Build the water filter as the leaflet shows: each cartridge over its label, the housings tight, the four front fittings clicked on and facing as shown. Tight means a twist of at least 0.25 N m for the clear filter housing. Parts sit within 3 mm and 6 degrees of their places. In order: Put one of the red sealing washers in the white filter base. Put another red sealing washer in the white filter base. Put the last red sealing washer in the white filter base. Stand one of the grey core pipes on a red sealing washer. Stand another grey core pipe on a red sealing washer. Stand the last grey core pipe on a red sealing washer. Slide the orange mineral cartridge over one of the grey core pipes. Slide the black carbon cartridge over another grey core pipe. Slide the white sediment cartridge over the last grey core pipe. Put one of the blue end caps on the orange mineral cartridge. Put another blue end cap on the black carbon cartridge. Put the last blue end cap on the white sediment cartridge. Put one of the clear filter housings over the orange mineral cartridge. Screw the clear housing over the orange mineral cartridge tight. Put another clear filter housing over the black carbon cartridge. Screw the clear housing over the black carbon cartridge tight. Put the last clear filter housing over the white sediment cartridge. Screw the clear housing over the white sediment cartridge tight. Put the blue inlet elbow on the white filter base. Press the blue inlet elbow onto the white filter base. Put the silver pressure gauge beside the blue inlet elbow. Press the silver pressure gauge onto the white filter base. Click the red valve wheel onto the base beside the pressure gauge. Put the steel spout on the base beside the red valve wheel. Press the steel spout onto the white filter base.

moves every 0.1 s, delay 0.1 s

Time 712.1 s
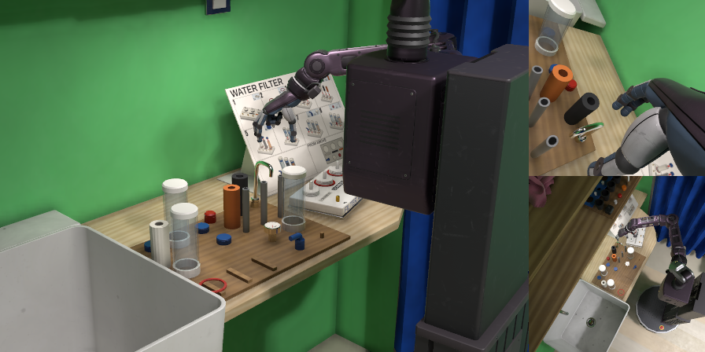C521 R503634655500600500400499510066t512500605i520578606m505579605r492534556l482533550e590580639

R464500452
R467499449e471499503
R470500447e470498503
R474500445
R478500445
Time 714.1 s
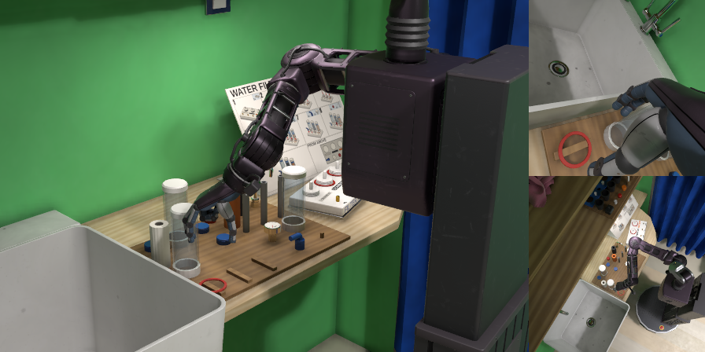C521 R475655562501600500401501512066t513500605i520578606m505579605r492534556l482533550e522584619

R501534499e505530497
R501518499e505519499
Re503510499
hold
hold
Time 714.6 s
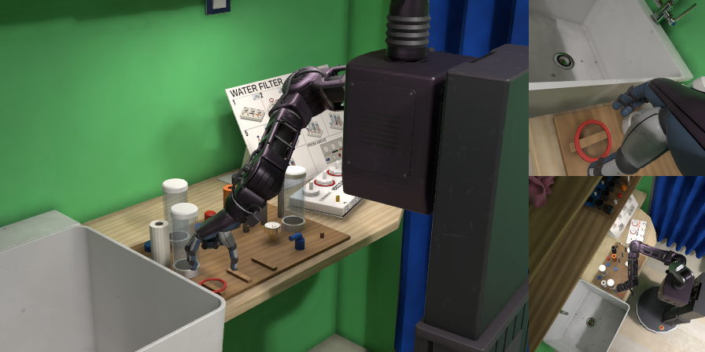C521 R476667562500600500401500512066t513500605i520578606m505579605r492534556l482533550e523596617

hold
R498507500
R497515501501501501500
R497519501
R498518500
R499516499
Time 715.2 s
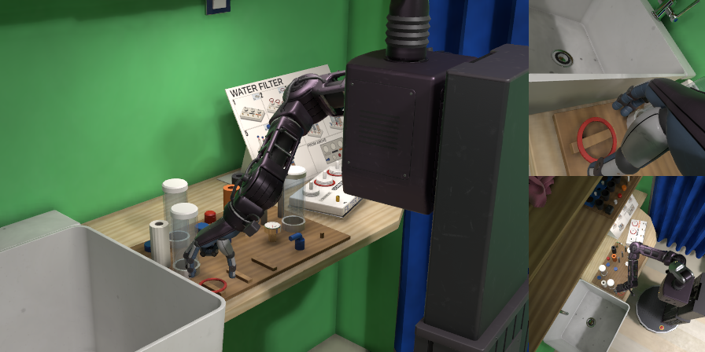C521 R474673563500600501401500513066t513500605i520578606m505579605r492534556l482533550e523599616

R500514499
R501509499
hold
R500500499
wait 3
Rt500504500i500496500m500495500
hold
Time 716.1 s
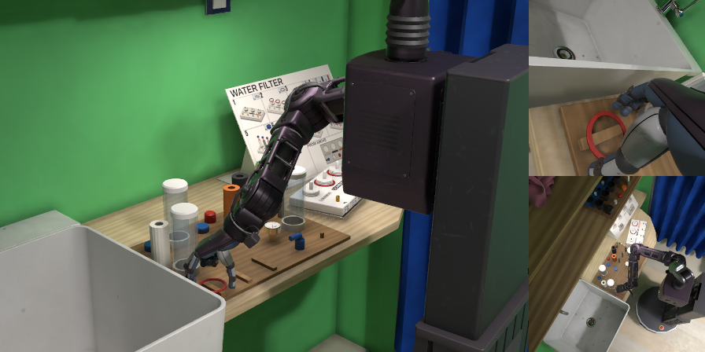C521 R475677563500600501401500513066t513500605i520578606m505579605r492534556l482533550e524603615

Rt500504500i500496500m500495500
Rt500504500i500496500m500496500
Rt500501500i499500500m500499500
Rt500501500i499500500m500499500r500500499
Rt500501500i500499500m500499500
hold
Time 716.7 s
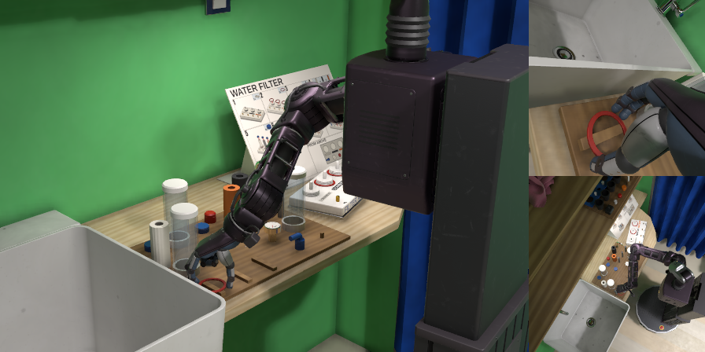C521 R474677563500600501401500513054t513506605i520573606m505572605r492534555l482533550e524603615

Rl500500499
Rt500501500m500499500l500499500
R500498499t500502500
R500486499e497488503
R500472499m500499500r500500499l500501499e496478506
R500456499m500498500e496468509
R500447499e497462510
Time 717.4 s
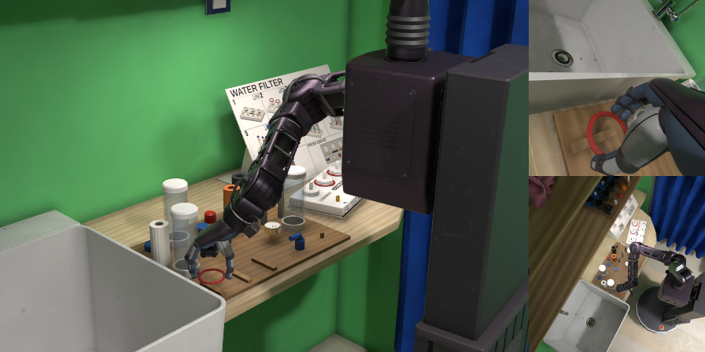C521 R474670563499600501401499513052t513507605i520572606m505572606r492534554l482533549e523599616

R500441500e498457509
R500441503i500499500e502455510
R500448516
R501458531t500502500
R502471546
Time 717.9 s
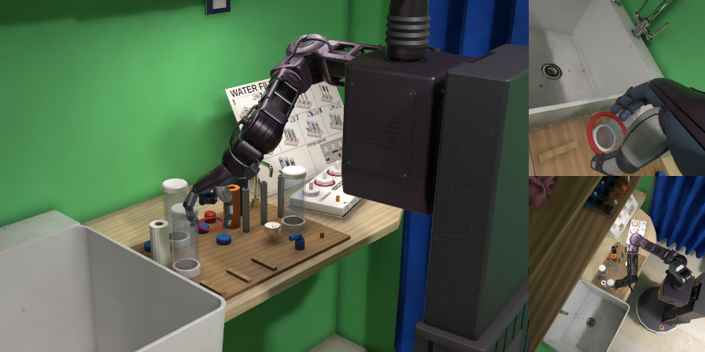C521 R474643567499600501401499513051t513507605i520571606m505570606r492533554l482533549e524579622

R503482554
R503488558i500499500m500498500e545484524
R503489558500499499500e545484520
R503489558e541487515
R505490557e541490513
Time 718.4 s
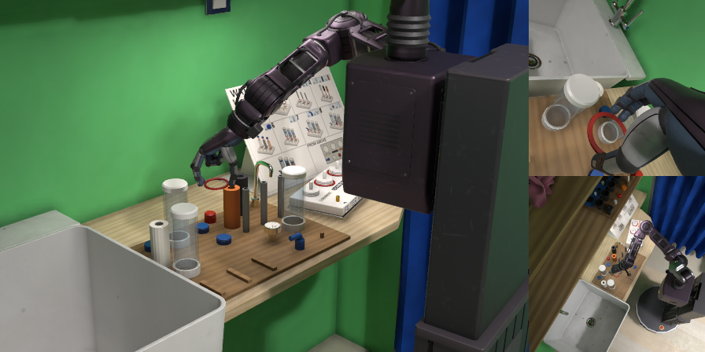C521 R476635595500600500401500512049t513508605i520570606m505569606r492533554l482533549e545569634

R509491557e539491510
R514494557m500501500e539493508
R519496555m500499500e538496506
R523498553e539500505
R528500551500499500500e539501503
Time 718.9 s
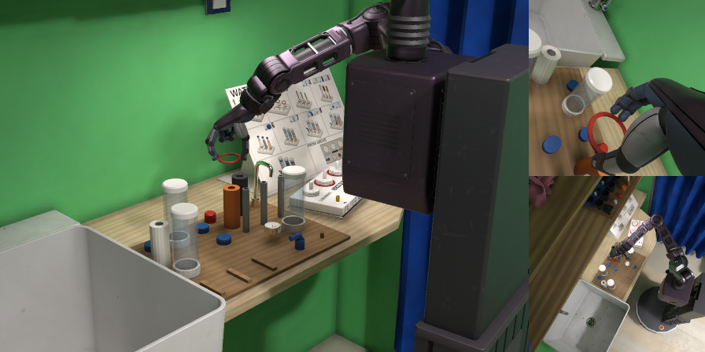C521 R482631623500600500401500512049t513508605i520570606m505569606r492533554l482533549e564565639

R533503548e540507502
R537505545e543513500
R540507542t500501500e543516498
R543509539
R545509537m500502500
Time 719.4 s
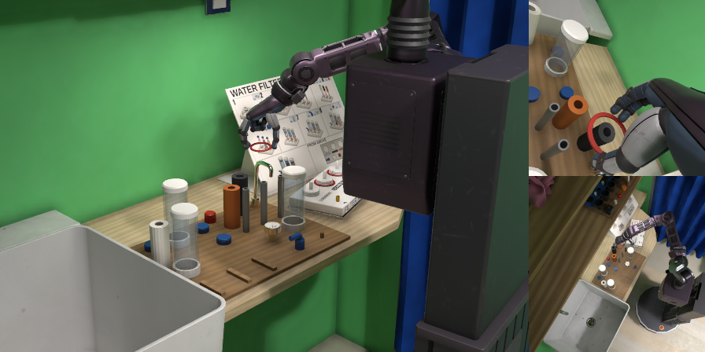C521 R500634647500600499401500511049t513508605i520570606m505569606r492533554l482533549e584570639

R546512535i500499500m500499500
R544515534501499500500i500501500m500501500
R541523532i500499500m500498500
R536532529
R528542521500499499500m500498499
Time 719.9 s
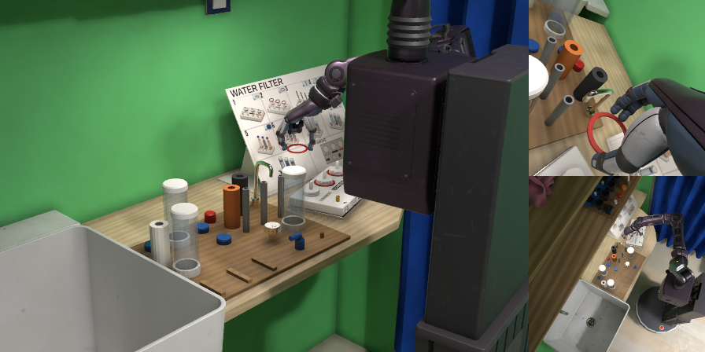C521 R521642665499600500401499510049t513508605i520570606m505569606r492533554l482533549e600576636

R520547515
R510543507t500502500e487512504
R504533502e488509503
R501518500
hold
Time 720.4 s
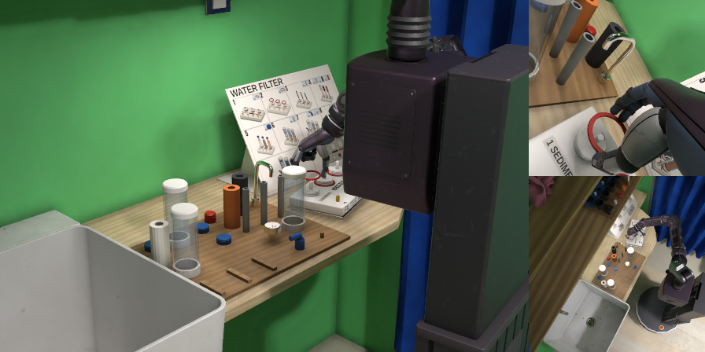C521 R529662670500600499400500509047t513509605i520569606m505568605r492533554l482533549e597582637

hold
hold
hold
R499499498
R498499498
hold
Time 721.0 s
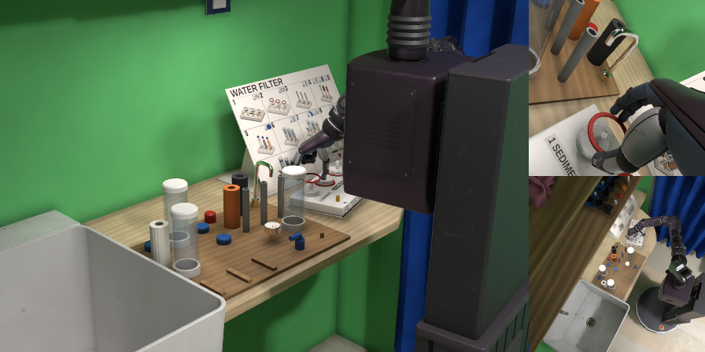C521 R529663670500600500400500510047t513509605i520569606m505568605r492533554l482533549e596583637

hold
hold
R500506498
R501513498
R501516498
R500515498
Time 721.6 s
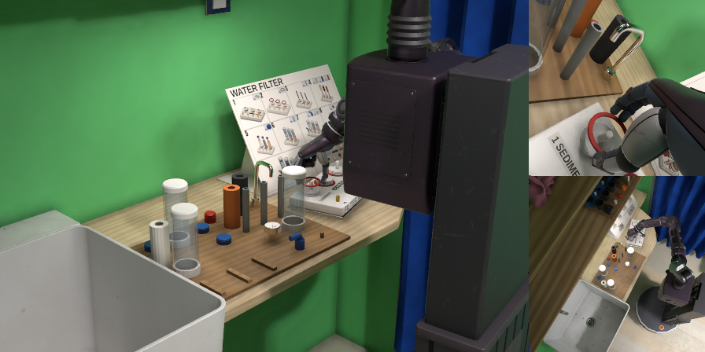C521 R529666670500600500400500509047t513509605i520569606m505568605r492533554l482533549e595584637

R500513498
R500512498
R500507499
Ri500499500
R500500499
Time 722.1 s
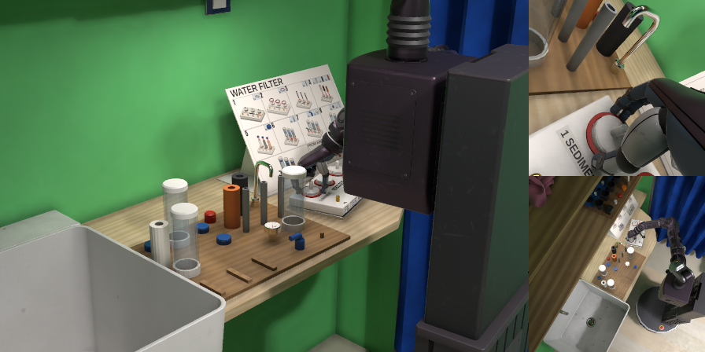C521 R529672670500600500400500509048t513509605i520570606m505569605r492533554l482533549e593588637

hold
hold
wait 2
Rt500499500i500501500m501500500r500500501l500500501
R500499499t500495500i500505500m500505500
Rt500492500i500508500m500508500
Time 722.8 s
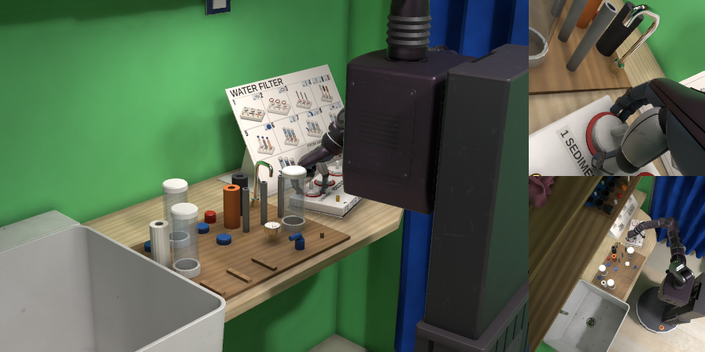C521 R529672670500600500400500509051t513508605i520571606m505571605r492533554l482533549e593588637

Rt500492500i500507500r500500501
Rt500495500
hold
hold
R500496499
R500485499
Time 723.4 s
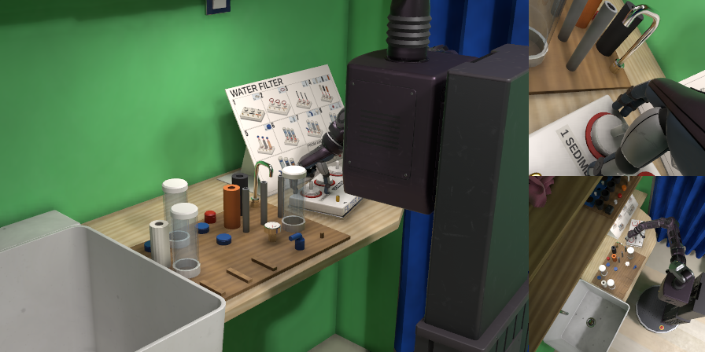C521 R529672670500600500400500510065t513500605i520578606m505578605r492533555l482533550e593588637

R498471498
R493457496500498500500
R486449494500496500500e508478500
R475449491500492500500
R465454489500490500500
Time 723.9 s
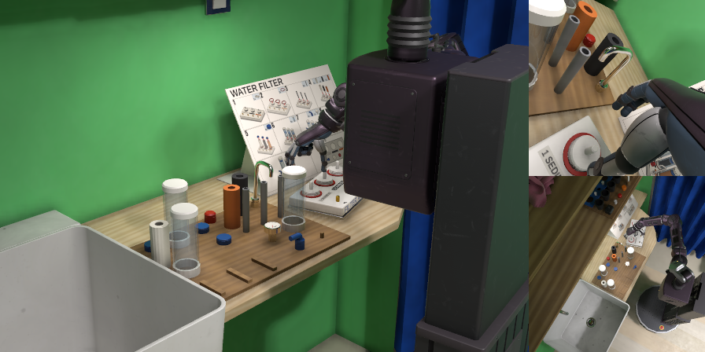C521 R525654669500600500400500506065t513500605i520578606m505578605r492533555l482533550e597581637

R458462484500487500500
R456468479500485500500
R460478468500483500500
R467489458500483500500e478492503
R476501450500483500500
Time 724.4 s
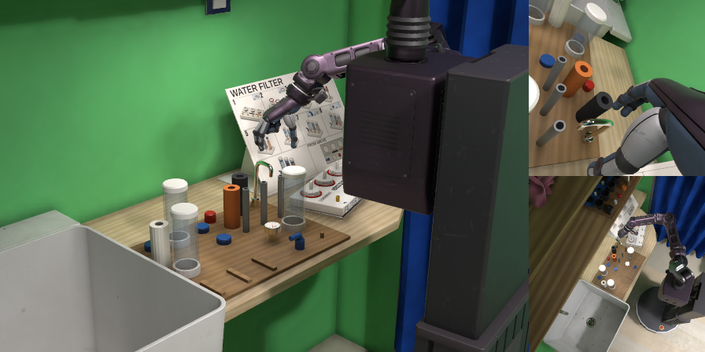C521 R506639658500600500402500482065t513500605i520578606m505578605r492533555l482533550e587575639

R483509449500484501500
R490516459500488501500
R495517473500493500500
R498512487500497500500
hold
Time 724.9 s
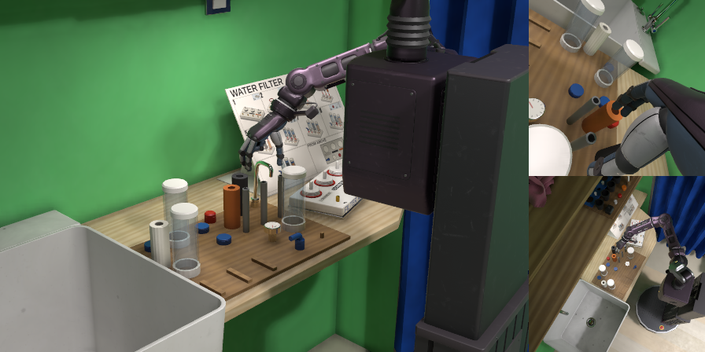C521 R499645639500600501408500462065t513500605i520578606m505578605r492533555l482533550e581575640

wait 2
R500499499
Rt500505500i500495500m500494500
R500501499t500511500i500489500m500488500
R500502499t500511500i500489500m500488500
R500503498t500511500i500489500m500488500
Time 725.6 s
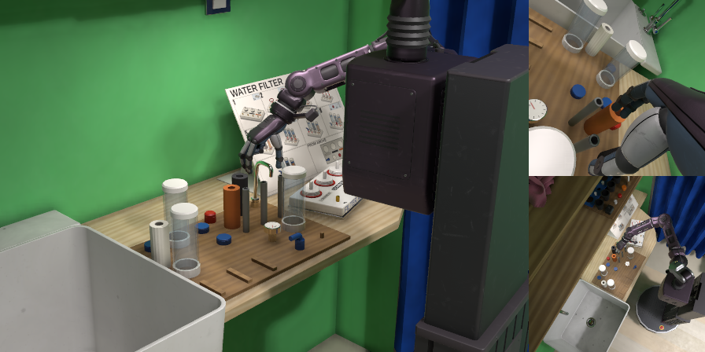C521 R499645639500600500408500462056t513504605i520573606m505573605r492533555l482533550e580576640

R500504498500499500500t500510500i500495500m500495500
R500504498t500503500i500494500m500495500
R500504499t500503500
R500503499
R501503499t501513497i499493498m500494498r500501499l501500499
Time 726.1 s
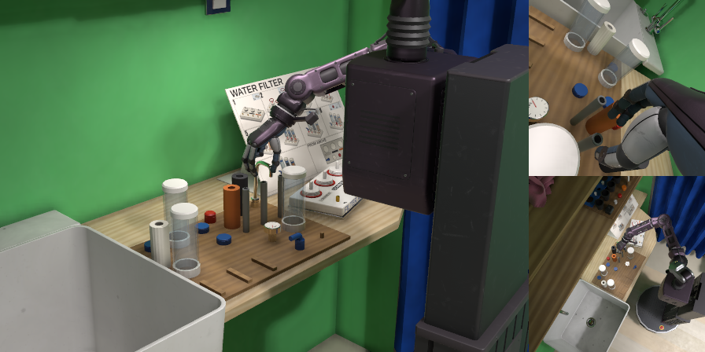C521 R499647639500600500408500461033t513516605i520561606m505561605r492533555l482533550e580577640

R501503498t500505499i500497499m500498499r500501500l501499500
R500504498t499500500i500501500m500501500
R500504498t499495501r500500501
R500504499m500502501l500500501
R500505499
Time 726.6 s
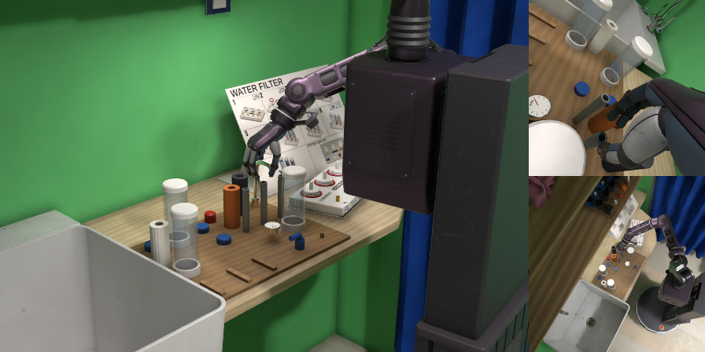C521 R499649639500600500408500461028t513519604i520560605m505560605r492534555l483532550e579578640

R500508499
R500513499
R500515499
R500510498
R500504498500500500500
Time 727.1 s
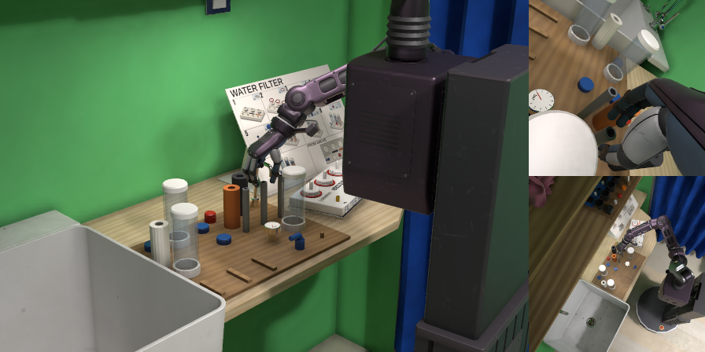C521 R500655639500600500408500461029t512518604i520560605m505560605r492534556l482533550e578581640

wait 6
R500500499
hold
hold
R500499499
hold
Rt500505500i500495500m500495500
hold
Rt500505500i500495500m500495500
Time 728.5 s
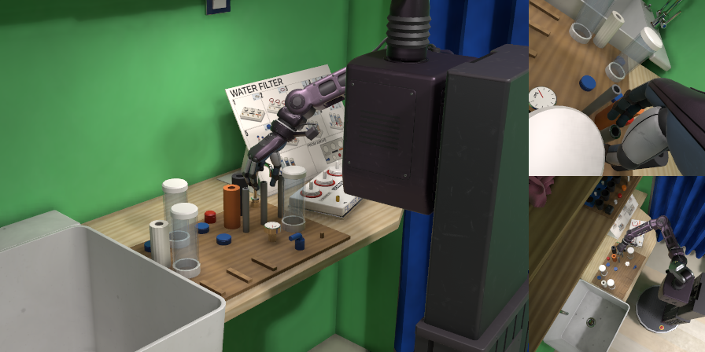C521 R500656639500600500408500461028t512519604i520559605m505559605r492534556l482533550e578581640

Rt500504500i500495500m500495500
Rt500504500i500495500m500495500
Ri500495500m500495500
Rt500504500i500495500m500495500
Rt500504500i500495500m500495500
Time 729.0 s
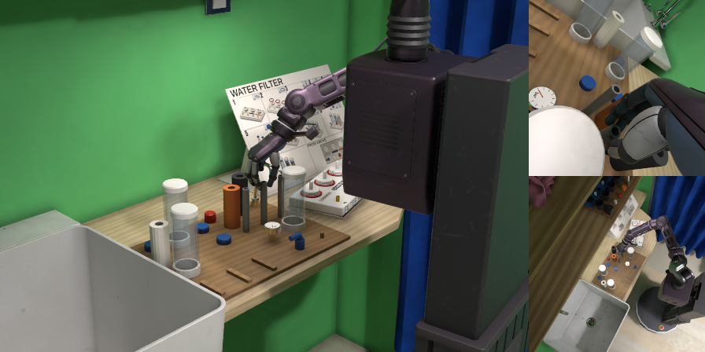C521 R500656639500600500408500461013t513526604i520551605m505551605r492534556l482533550e578581640

Rt500499500i500494500m500497500
Rt500503499i499498499m500499499
Rt501509497i499497498m500497498r500500498l500500499
Rt501515496i499497498m500496498l500500498
R500492499t501510498i499497499m500497499r500500497e502494500
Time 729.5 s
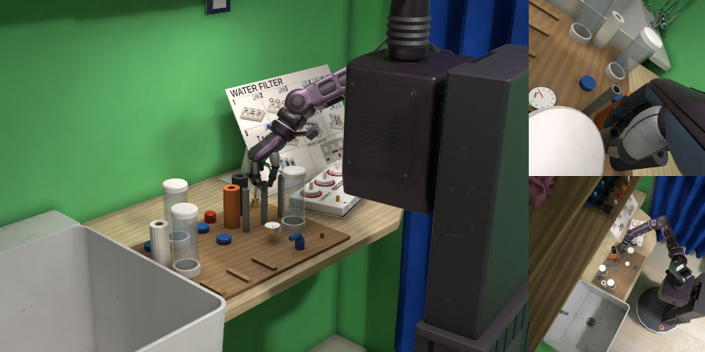C521 R500656639500600500408500461009t513526605i520548605m505549605r492534556l482533550e578581640

R500479499t501508498l501500498e504487501
R500463499m500496498r500500498l501500498
R500451498i499495498r500500498
R503443501500501500500
R508442504500503500500t500509497m500495498r500500498l500500498e518480497
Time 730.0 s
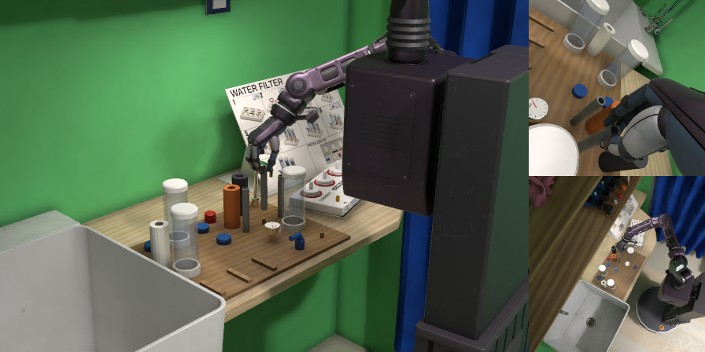C521 R500640639500600500408500461008t513528605i520548605m505549605r492534552l483533547e583573640

R518452512500507500500t500510496i499495498r500500498e527485495
R531466523500511499500t501512496m499494497r500500498l500500498e535494493
R541480531499515499500r499500498e540505491
R546487535499517500500t501511497l500501498e542507488
R546491536500517500500
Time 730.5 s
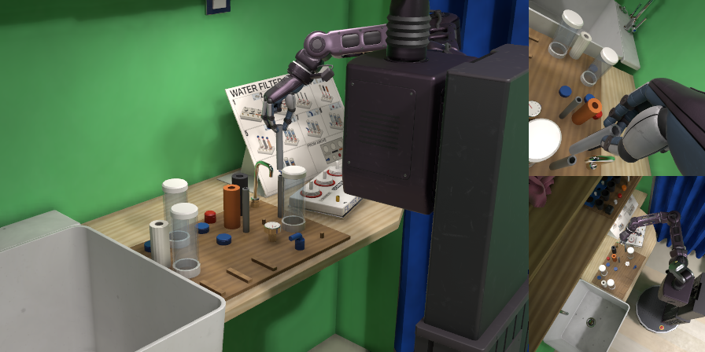C521 R511623648500600500403500474008t513528604i520548605m505549605r492534549l483533545e595570637

R543495538500517500500
R540499541500518499500i499494498r500501499l500501499
R536504544501518499500
R532508547501518499500
R528513549501517499500
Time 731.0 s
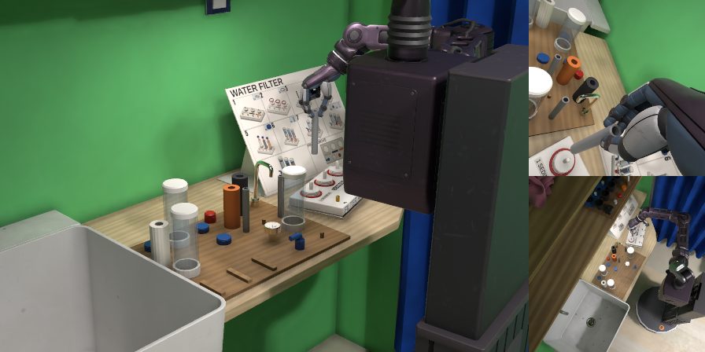C521 R532621668500600499400500505008t513528604i520548605m504548605r491534548l482534543e610575632

R524517551500517499500r500501499l500501500
R519520551501516500500
R517521551501516500500
R516522549501516500500
R514521543501514499500e466504511
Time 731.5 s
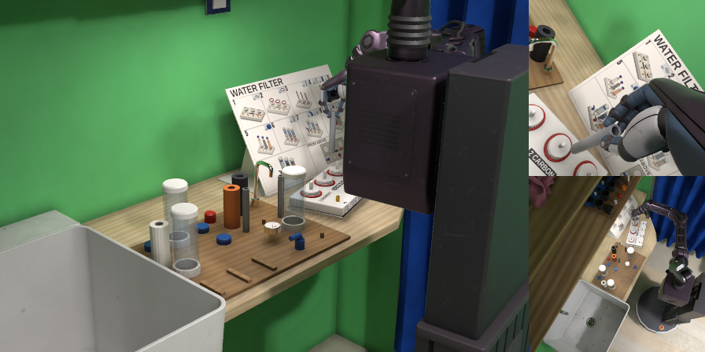C521 R544629693500600499405500533007t513528604i520548605m504548605r492535547l482535543e605575634

R510520531501510499500e469507511
R505514518501506500500e478506507
hold
R500501501
hold
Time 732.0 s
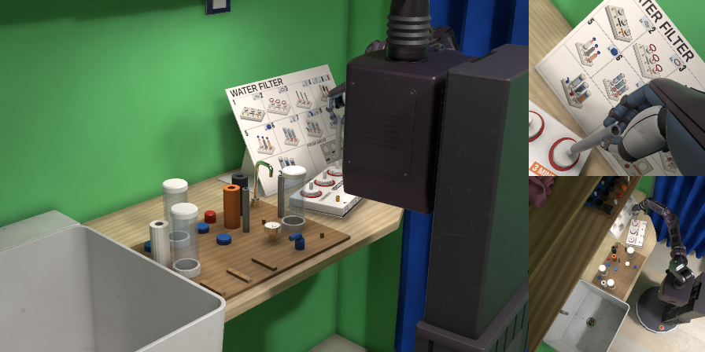C521 R549638708500600499412500547007t513528604i520548605m504548605r492535547l482535543e593578638

hold
R499499498
hold
R499501498501500499500
R499505498
R499508498
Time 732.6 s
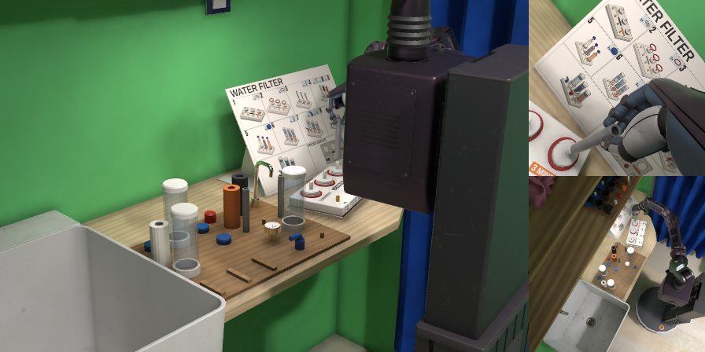C521 R549638708500600500412500547007t513528604i520548605m504548605r492535547l482535543e593578638

R499508498
R500508498
R500508498
R500510498
R500512498t500511496m501495498r500501500
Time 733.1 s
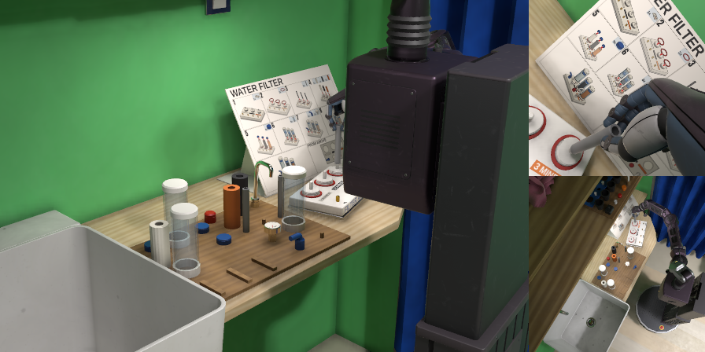C521 R549643707501600500412500547007t513528604i520548605m504548605r492535547l482535543e592580639

R500511498
R500506499
hold
hold
Rt500508498i499496499m499496499
Rt500503499i500499499m500499499
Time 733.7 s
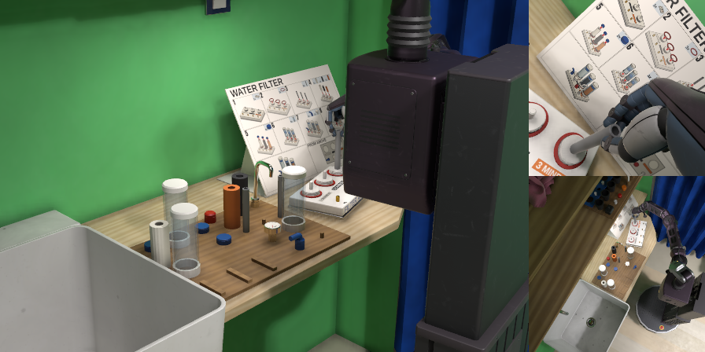C521 R549646708500600500412500547008t512528604i520548605m506549605r492536547l482535543e590582639

R499499498t500499500i500501500m500501500
Rt500497500i500503500m501503500
Rt500495500i500505500m500505500
Rt500490500i500512500m500512500r500498502l501498502
R500499498t501493500m500510500r500499502l500499502
Ri499507500m500506500r500498506l500499504
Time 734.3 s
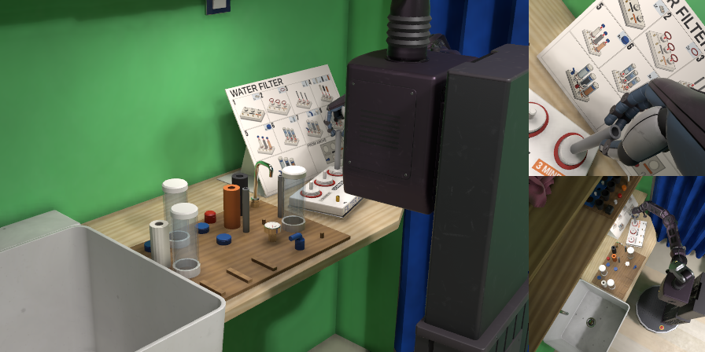C521 R549647708501600500412500547019t512522604i521554605m506555605r492536547l482535543e590582639

Rr500500504l500499503
Rr500499503l501498503
Rr500500502l501499503
hold
R499496498r500500502
R498486497500499500500r500500502l500500501
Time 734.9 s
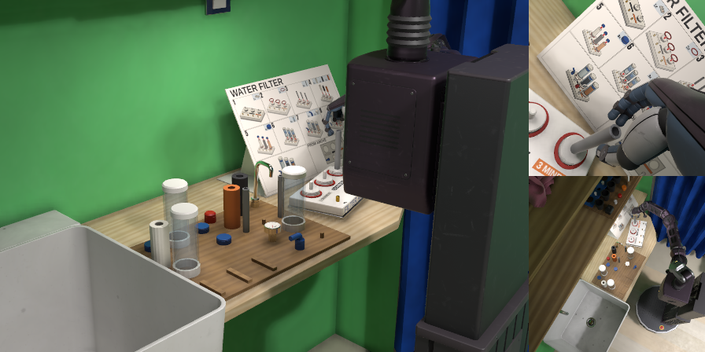C521 R549647707500600500412500547030t513518604i520561605m506561605r492534554l482533549e590582639

R495476492500497500500
R485479477500492500500
R473489462500487500500
R466497453500484500500
R464500451500482500500
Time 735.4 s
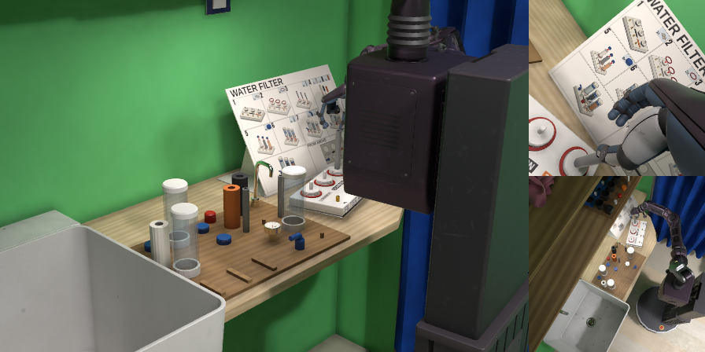C521 R543640700501600500408500538030t513518604i520561605m506561605r492534555l482533550e596577637

R464502451499482500500
R464502451499482500500
R464502451499482500500
R464501451500482500500
R464502451500483500500
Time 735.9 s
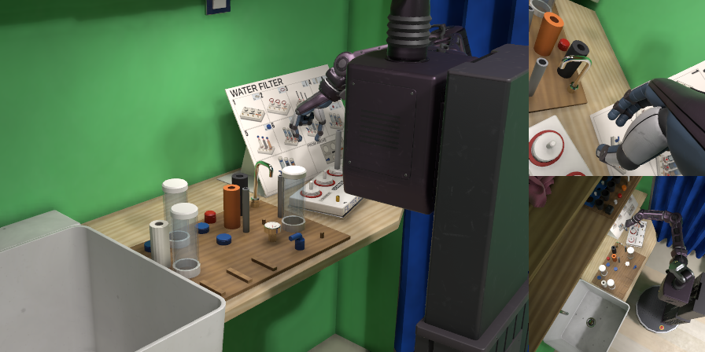C521 R525640676501600501400501509030t513518604i520561605m506561605r492534555l482533550e598577637

R464502451499483500500
R464502451499482500500
R464502452499482500500
R464502452500482500500
R464501451500483501500
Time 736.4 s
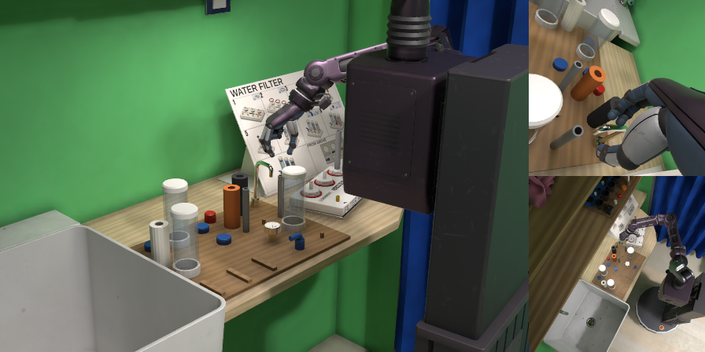C521 R508642653501600500402501478030t513518604i520561605m506561605r492534555l482533550e589577639

R465501452500483501500
R467503455499484500500
R475507466499487500500
R484511477500492500500
R493508488
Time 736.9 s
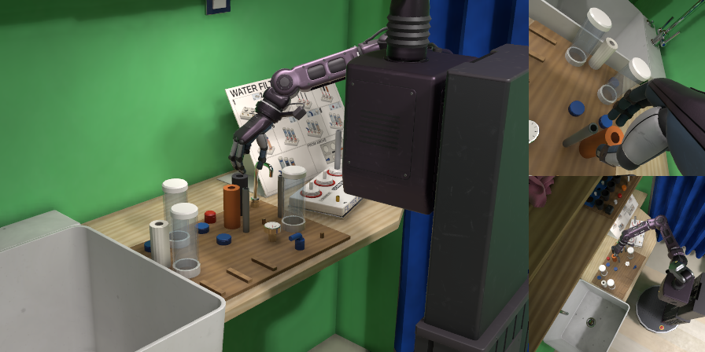C521 R491643631501600500412501452030t513518604i520561605m506561605r492534555l482533550e573578640

R498503495500499500500
hold
hold
R500507500500500501500
R501515501
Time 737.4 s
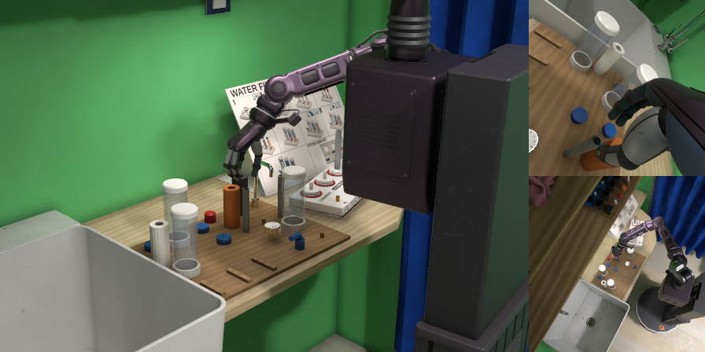C521 R489646628501600500414501449030t513518604i520561605m506561605r492534555l482533550e570580640

R501518501
R500516500
R500515499
R500514499
R501509499
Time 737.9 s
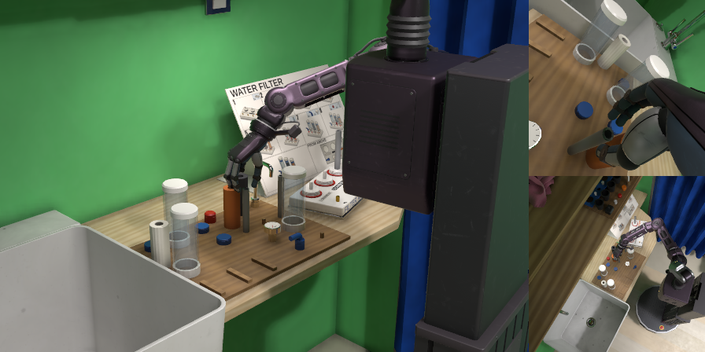C521 R489653629500600500414500449030t513518604i520561605m506561605r492534555l482533550e569584640

R500503498
hold
hold
R500499499
Rt500504500i500496500m499495500
hold
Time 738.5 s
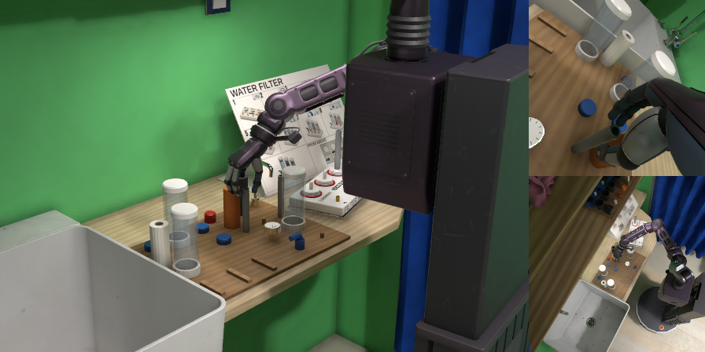C521 R489656629500600500414500449030t513518604i520561605m506561605r492534555l482533550e569585640

Ri500496500m500495500
Rt500503500i500496500m500495500
Rt500503500i500496500m500495500
Rt500503500i500496500m500495500
Rt500503500i500496500m500495500
